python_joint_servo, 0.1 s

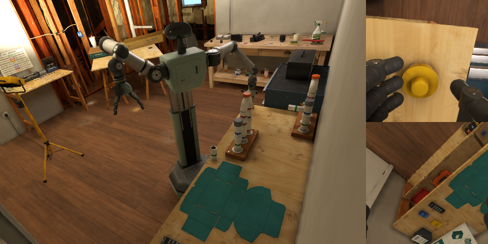R joints 11 135 -1 108 -74 42 31, 404 -497 545, 16 -1 -99, 14 99 1, 126, tips 0 -75 145, 23 74 147, 0 74 147, -23 74 147. L joints 89 125 -131 105 -50 -10 10, 78 611 54, -2 1 -100, -57 82 2, 52, tips 0 35 145, 23 -34 147, 0 -34 147, -23 -34 147. Torso joints 854. Base. Camera 1491 -581 1102, -79 28 -55, 41 90 -13
right.servo_j([0.184, 2.364, -0.016, 1.877, -1.292, 0.738, 0.537])
right.gripper.move(0.126)
right.move_thumb(0.000, -0.075, 0.145)
right.move_index(0.023, 0.074, 0.147)
right.move_middle(0.000, 0.074, 0.147)
right.move_ring(-0.023, 0.074, 0.147)
left.servo_j([1.558, 2.190, -2.293, 1.825, -0.872, -0.178, 0.178])
left.gripper.move(0.052)
left.move_thumb(0.000, 0.035, 0.145)
left.move_index(0.023, -0.034, 0.147)
left.move_middle(0.000, -0.034, 0.147)
left.move_ring(-0.023, -0.034, 0.147)
torso.move(0.854)
base.move(0.000, 0.000, 0.000)

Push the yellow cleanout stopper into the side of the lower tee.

right.servo_j([0.185, 2.364, -0.017, 1.877, -1.292, 0.737, 0.537])
left.servo_j([1.574, 2.176, -2.328, 1.810, -0.847, -0.181, 0.177])
left.move_index(0.023, -0.035, 0.147)
left.move_ring(-0.023, -0.034, 0.146)
